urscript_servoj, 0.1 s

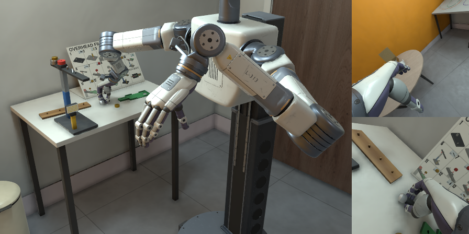R joints 77 45 136 76 141 44 91, 224 -784 17, 6 2 -100, 35 -94 0, 15, tips 15 31 124, 24 61 125, 6 60 126, -10 43 56, -22 42 51. L joints 69 64 -33 112 70 -99 35, 520 347 433, 0 0 -100, -100 0 0, 96, tips 15 12 123, 21 -106 124, 4 -106 125, -13 -107 122, -28 -104 102. Torso joints 712. Base. Camera 896 992 841, -48 -76 -45, -84 54 0
servoj([1.3428, 0.7897, 2.3746, 1.3227, 2.4532, 0.7627, 1.5882]) # right
rq_move(215) # right
set_thumb([0.015, 0.031, 0.124]) # right
set_index([0.024, 0.061, 0.125]) # right
set_middle([0.006, 0.060, 0.126]) # right
set_ring([-0.010, 0.043, 0.056]) # right
set_little([-0.022, 0.042, 0.051]) # right
servoj([1.1973, 1.1191, -0.5818, 1.9541, 1.2210, -1.7260, 0.6022]) # left
rq_move(0) # left
set_thumb([0.015, 0.012, 0.123]) # left
set_index([0.021, -0.106, 0.124]) # left
set_middle([0.004, -0.106, 0.125]) # left
set_ring([-0.013, -0.107, 0.122]) # left
set_little([-0.028, -0.104, 0.102]) # left
set_torso([0.712])
set_base([0.000, 0.000, 0.0000])

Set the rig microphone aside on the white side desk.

rq_move(204) # right
set_thumb([0.016, 0.028, 0.124]) # right
set_index([0.024, 0.065, 0.125]) # right
set_middle([0.006, 0.063, 0.126]) # right
set_little([-0.022, 0.041, 0.051]) # right
set_base([0.000, 0.000, 0.0003])
